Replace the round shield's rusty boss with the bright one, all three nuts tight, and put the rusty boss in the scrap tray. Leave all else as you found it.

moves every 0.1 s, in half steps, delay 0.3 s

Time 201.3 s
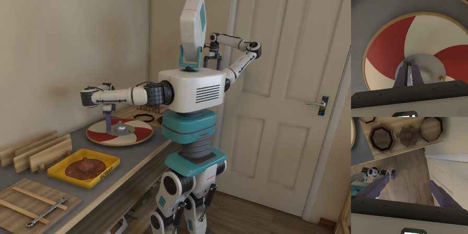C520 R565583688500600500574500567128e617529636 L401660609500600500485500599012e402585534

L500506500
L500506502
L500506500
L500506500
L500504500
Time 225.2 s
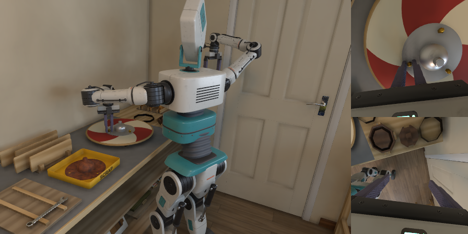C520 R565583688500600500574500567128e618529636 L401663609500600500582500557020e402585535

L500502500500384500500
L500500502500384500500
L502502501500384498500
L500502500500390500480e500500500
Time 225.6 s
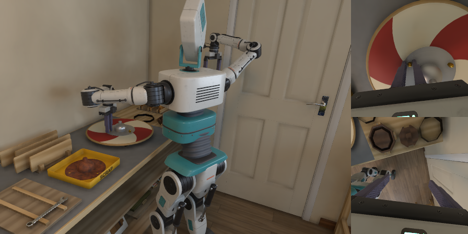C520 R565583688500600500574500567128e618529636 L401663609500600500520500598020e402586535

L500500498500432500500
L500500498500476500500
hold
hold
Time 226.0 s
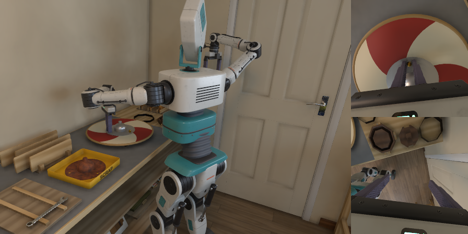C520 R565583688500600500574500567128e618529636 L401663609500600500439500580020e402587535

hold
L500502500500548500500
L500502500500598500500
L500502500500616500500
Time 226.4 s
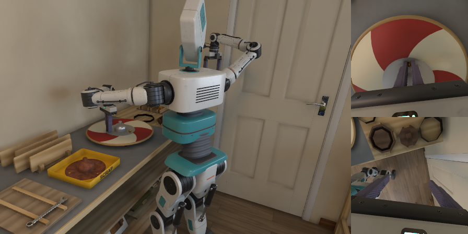C520 R565583688500600500574500567128e618529636 L401663609500600500431500573012e402587535

L500502500500616500500
L500502500500616500500
L500502500500616500500
L500502500500616500500
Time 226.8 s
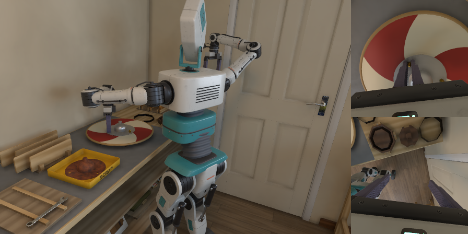C520 R565583688500600500574500567128e618529636 L401663609500600500503500600012e402586535

L500502500500616500500
L500502498500618500500
L500502498500618500500e498488500
L500502498500616500500
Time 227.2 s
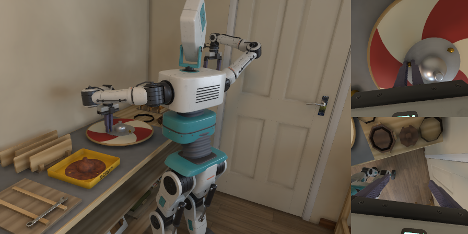C520 R565583688500600500574500567128e618529636 L401663609500600500578500562012e402585535

L500502498500616500500
L500502498500616500500
L498502499500616500500
L498502499500616500500
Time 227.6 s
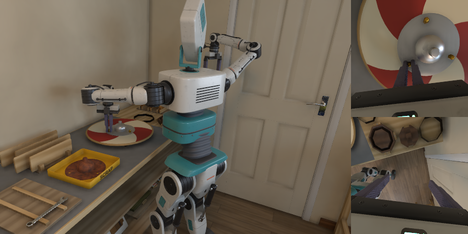C520 R565583688500600500574500567128e618529636 L402663609500600500599500490012e402584535

L498502499500616500500
L498502499500616500500
L498502499500618500500
L498502499500616500500
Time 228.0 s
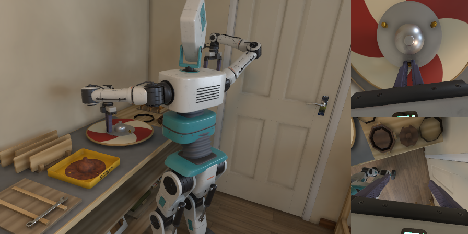C520 R565583688500600500574500567128e617529636 L402663609500600500556500417012e401583535

L498502500500616500500
L498502500500616500500e500492498
L498504500500616500500
L498504500500616500500
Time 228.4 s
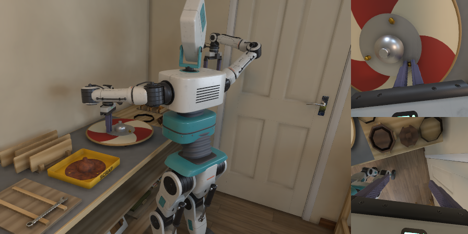C520 R565583688500600500574500567128e617529636 L402663609500600500462500407012e401583535

L498504500500610500500
L498504500500570500500
hold
hold
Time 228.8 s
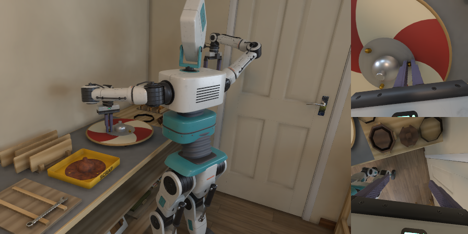C520 R565583688500600500574500567128e618529636 L402663609500600500406500467012e401582535

L498504500500504500500
hold
hold
L500500500500500500500
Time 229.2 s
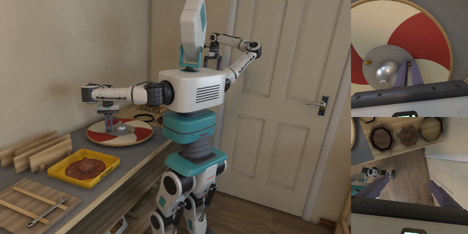C520 R565583688500600500574500567128e618529636 L402663609500600500403500477012e401582535

hold
hold
hold
L500500500500500500518
hold
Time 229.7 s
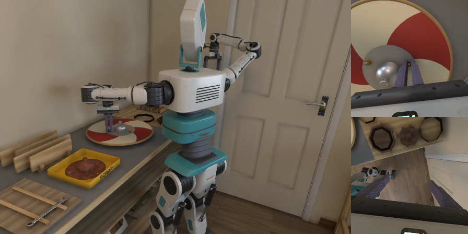C520 R565583688500600500574500567128e618529636 L402663609500600500403500477012e401582535

hold
hold
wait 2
L500500500500498500500
L498484500500488500500
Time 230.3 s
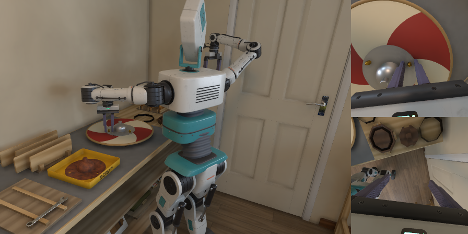C520 R565583688500600500574500567128e618529636 L402663609500600500403500477030e401582535

L498460500500470500500
L497426497500440500500
L496402491500414500500
L484414461500400500500
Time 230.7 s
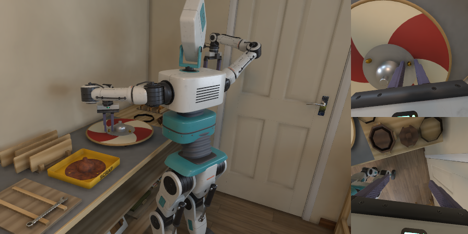C520 R565583688500600500574500567128e618529636 L401659609500600500406500467030e401580535

L470444425500394500504
L457474399500394498500
L453492388500398498500
L451500382500400498500e509496391
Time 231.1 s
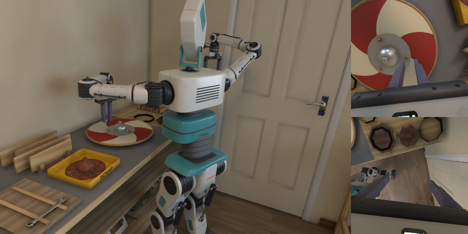C520 R565583689500600500574500567128e618529636 L399643603500600500442500419030e400574530

L451502382500400500500e516494393
L455500381500400500500
L457500381500400498500
L459502380498402499500
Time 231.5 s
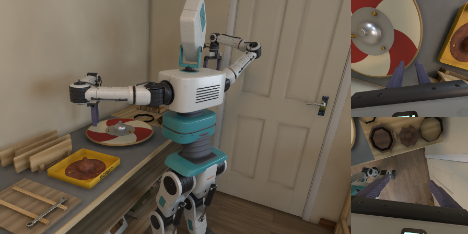C520 R565583688500600500574500567128e618529636 L389641579500600501516501401034e400573507

L461502380498402500500
L465500379500400500500
L471500377500400500500
L477500376498400499500
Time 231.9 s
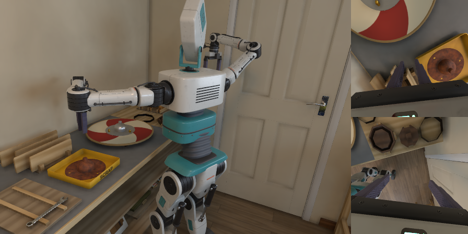C520 R565583688500600500574500567128e618529636 L379641552500600500579500439034e407573485

L482500375498400499500
L495500374500400500500e564502433
L505500373500400500500e569506436
Re499502502 L513500374498400500500e573508444
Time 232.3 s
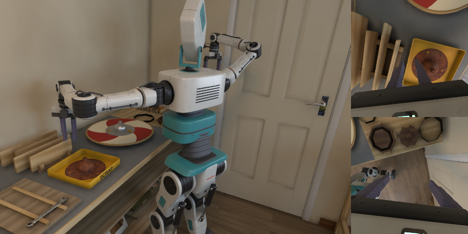C520 R565583688500600500574500567128e618529636 L373641522500600500598500520034e421574464

L517500375498402500500e575506451
L520500376500402500500e572502458
L522502376500402498500e570502465
L526502377500402498500e569502469
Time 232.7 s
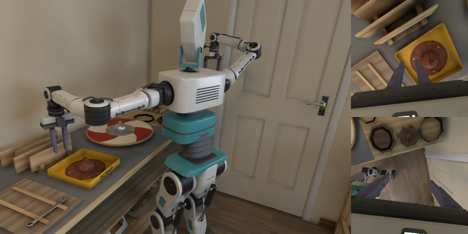C520 R565583688500600500574500567128e617529636 L376641494500600500558500582034e438575451

L528500376498402500500e566502476
L530498376498400500500e559500480
Re499502502 L530500378500400500500e552500486
L530502378500402498500e543502490
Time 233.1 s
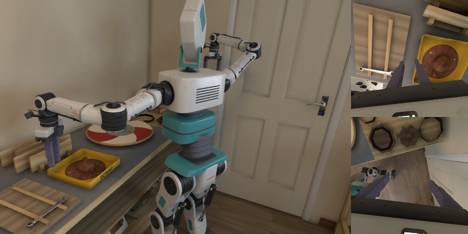C520 R565583688500600500574500567128e617529636 L382641467500600500487500599034e453576444

Re501492498 L529504380498404499500e535502494
L527528399498418499500e524512496
L521558423498438500500
L510568456498464500500
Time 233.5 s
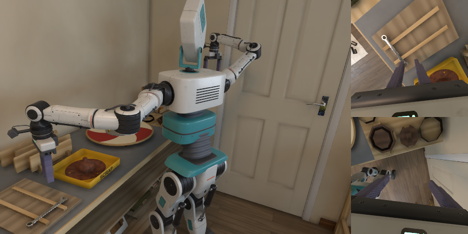C520 R565583688500600500574500567128e617530636 L388641443500600501429500570034e462576442

L503556485
L498532499
L500512500
hold
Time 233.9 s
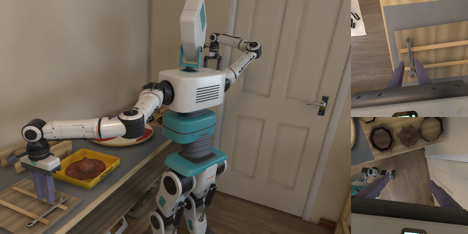C520 R565583688500600500574500567128e618529636 L392653429500600500407500537034e465580442

hold
hold
R502502500500502500500
R508504500500506500500
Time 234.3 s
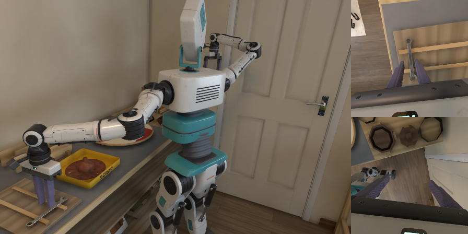C520 R565583688500600500574500567128e618529636 L392655429500600500407500537034e465580442

R517508502500510500500
R527512502500516500500
R535518502500524500500e524524490
R541524500500530500500e531532491
R545530500500532500500e532536488
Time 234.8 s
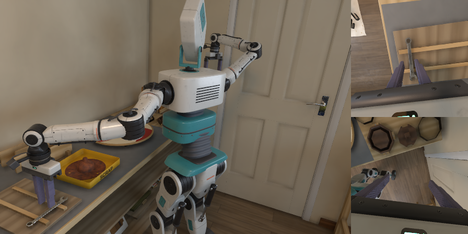C520 R568584689500600500578500563128e620530635 L392655429500600500407500537034e465580442

R545538498500534500500e532538486
R540544497498536500500e530544489 L498500500
R536548496498538500500e529548493
R530552495498538500500e528552495
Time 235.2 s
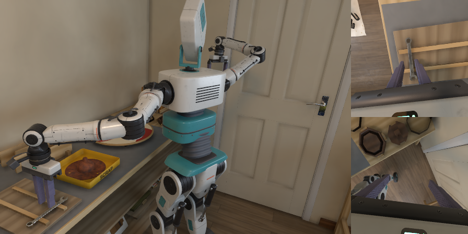C520 R576589689499600500589501547128e625536633 L392655429500600500407500537034e465580442

R521556495498536500500e522554499
R513556495496534499500e517556504
R505552495498530499500e513556509
R497550497500528498500e509550510
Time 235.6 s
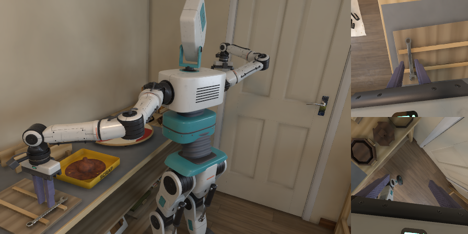C520 R584601688498600499599502516128e633549631 L391655429500600500407500537034e465580442

R491546498500526498500e503544514
R487540499500522498500e500542516
R486532501500518498500e498538517
R484526502501516498500e495528515
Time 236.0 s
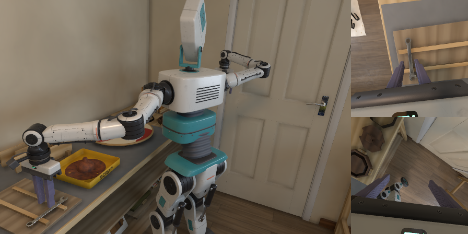C520 R585612687498600498600502496128e635558632 L391655429500600500407500537034e465580442

R484522502502512500500e495524514
R488516501502510500500e499518506
R492510502502506500500e498514507
R494506501502504500500
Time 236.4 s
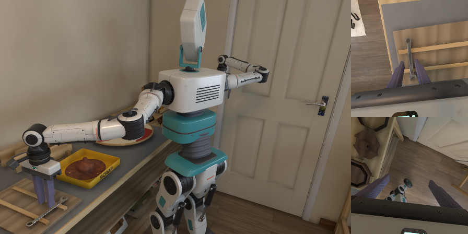C520 R582619687500600499598500481128e634566636 L391655429500600500407500537034e465580442

hold
hold
R478502501500494500500
R453506501498486500500
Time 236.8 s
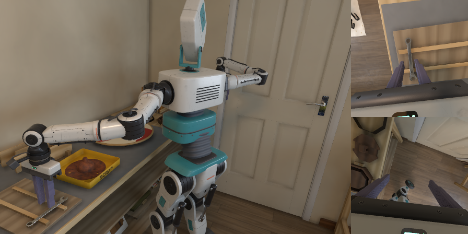C520 R580622687500600500597500475128e634569637 L391655429500600500407500537034e465580442

R420510503498478500500
R396512504500472500500
R383514501500468500500
R380516496500466500500
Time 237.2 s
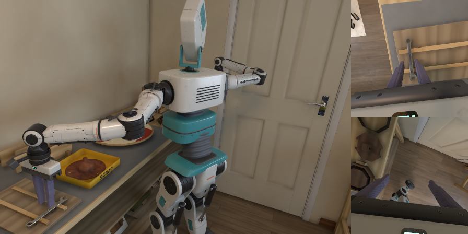C520 R573623688500600500598500482128e629570644 L391655429500600500407500537034e465580442

R379516486500466500500
R379514477500466500500
R383514466500466502500e411512556
R387516457500466502500e408514547
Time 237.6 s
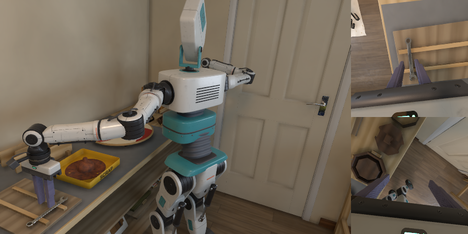C520 R547626687501600499600499506128e612575662 L391655429500600500407500537034e465580442

R391514448500466502500e409512540
R393516441500466502500e405514533
R398514434500466502500
R402514427499466502500
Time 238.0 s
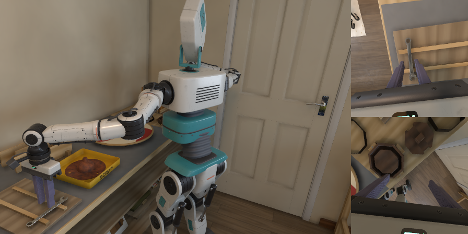C520 R525629680501600500596499529128e597577670 L391655429500600500407500537034e465580442

R409516419498466500500
R414514414500466500500
R419514410500466502500
R422514407499466502500
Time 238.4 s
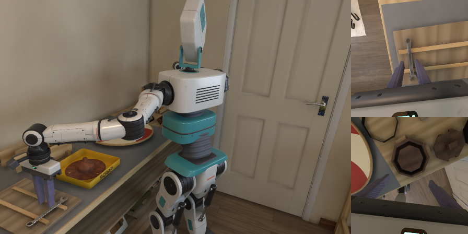C520 R502632666501600500585499552128e575581676 L391655429500600500407500537034e465580442

R425514403499466502500e403494482
R431514399500466500500e399476475
R435512398500466500500e401484466
R438514396499468502500e406498459 L500502500
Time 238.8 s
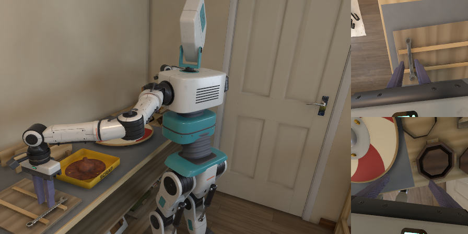C520 R482636643501600500566500575128e546583674 L391655429500600500407500537034e465580442

R440516395499468502500 L501510504
R443524400500468500500 L500522508500502500500
R455550424499476502500 L500534508500504500500
R472578451499484502500 L498542509500506500500
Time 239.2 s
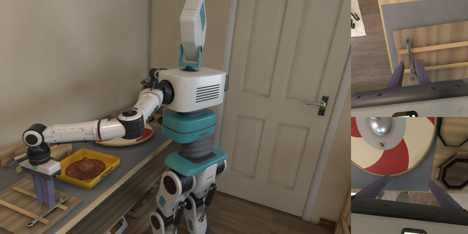C520 R470638623501600500548499588128e529580667 L391655429500600500407500537034e465580442

R489574480 L499534506
R497552495 L500524502500500500466
R500526500 L500514498
hold
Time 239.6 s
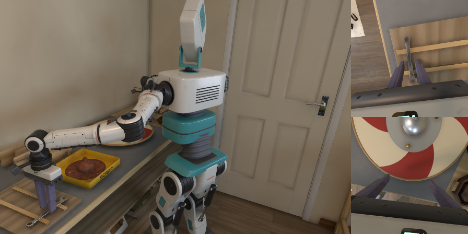C520 R461649606501600500531499595128e515586657 L391662431500600500408500540034e465582442

R500502502 L500500500
hold
R500500500
hold
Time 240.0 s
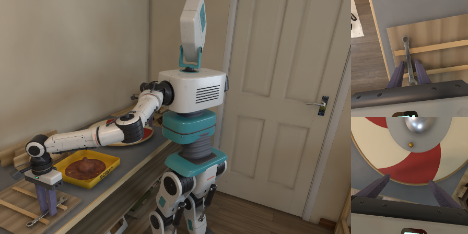C520 R460656605500600500530500595128e515590656 L391666431500600500408500540030e464583442

hold
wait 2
R500516500 L500482500e506502501
R499530502 L500462500
R499534502 L500436500
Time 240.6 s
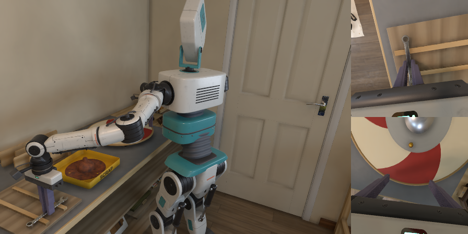C520 R460656605500600500530500595128e515590656 L391665431500600500408500540012e464583442

R500530500500498500500 L499412504
R500522500 L494404526e501470498
R500516500 L483414551e488478501
R500518500 L470446583500502500500e474488504
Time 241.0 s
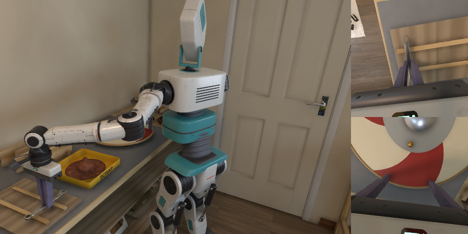C520 R460663606500600500530500595128e516593656 L391652431500600500408500540012e465579442

R500526502 L462480608e459494508
R500532502 L460498618e453502511
R500536502 L460500618e442504516
R502538501 L458500619
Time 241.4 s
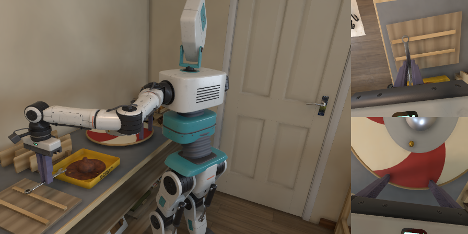C520 R460663606500600500530500596128e516593655 L386640448500600499409500540012e461576442

L459500621
L463498622
L467498621e430500535
L473500621e431504539
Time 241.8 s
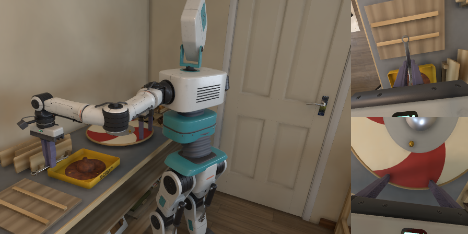C520 R460663606500600500530500596128e516593655 L379640470500600499409500540012e451575445

L478500622e433502545
L482500624502502500500
L487500625
L488500624
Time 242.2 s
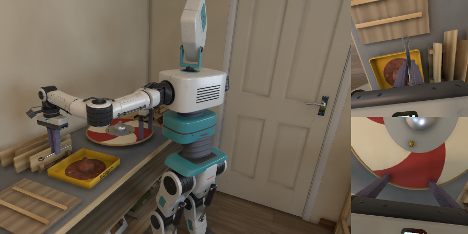C520 R460663606500600500530500596128e516593655 L372639497500600499409500540012e435575453

L490500624
L497502624
L505502624
L519502621
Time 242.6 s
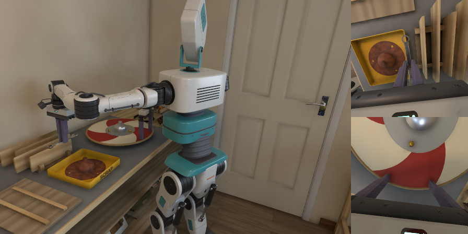C520 R460663606500600500530500596128e516593655 L370639527500600500409500541012e417574469

L528500619e460494575
Re504512499 L538500616e465492578
L546502614e470494581
L547502612e475498584
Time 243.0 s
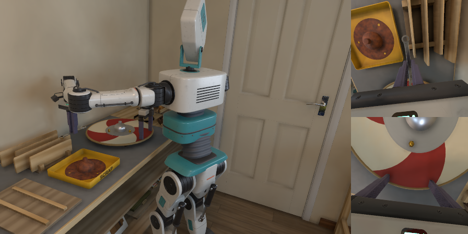C520 R460663606500600500530500596128e516593655 L373639550500600500409500541012e408574482

L549502612e480500587
L551502611e485498594
L551502611500502500500e491498601
L553502611e499496599
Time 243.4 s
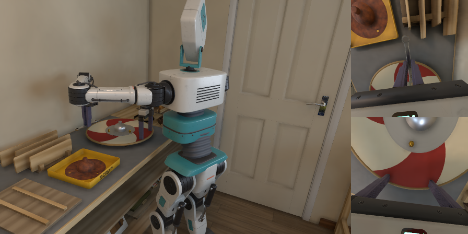C520 R460663606500600500530500596128e516593655 L385639578500600500409500541012e400573505

L559504609
L560504607
L562504604
L564504604502502500500
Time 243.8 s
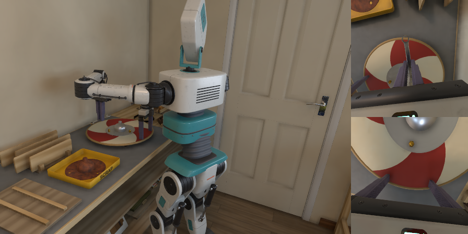C520 R460663606500600500530500596128e516593656 L397639602499600499409500542012e400572527

L564504604
L564504604502502500500
L564504604
L564506604
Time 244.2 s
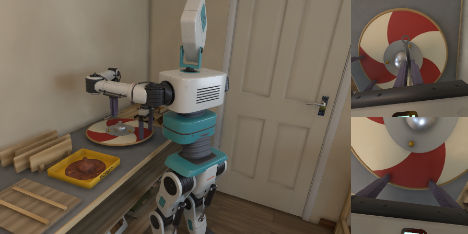C520 R460663606500600500530500596128e516593656 L411639624500600499409500542012e406572550

L559514601
L543546576
L524578548
L508578523
